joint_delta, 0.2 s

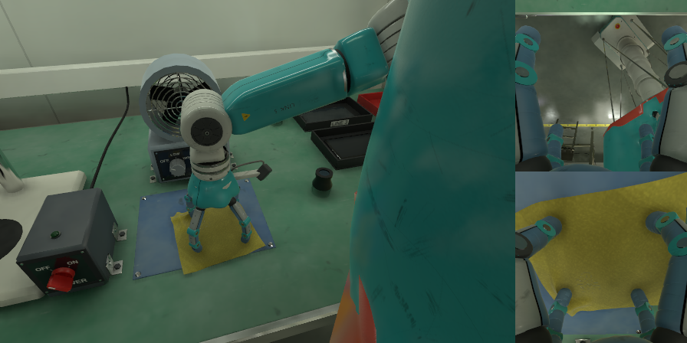R joints 19 50 -48 97 -130 73 131, 354 -337 14, 0 1 -100, 0 100 1, 97, tips 0 -54 123, 59 0 123, 0 57 123, -56 0 124. L joints 113 24 -64 85 -66 101 -1, 352 -32 532, 0 0 -100, 0 -100 0, 126, tips 0 73 123, 73 0 123, 0 -73 123, -73 0 123. Torso joints 601. Camera 118 -74 408, 39 -68 -61, -87 -50 0

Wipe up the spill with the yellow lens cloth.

R515505503440528471448504t500496500i508500499m500500500r498500500 L501497499493499501496500
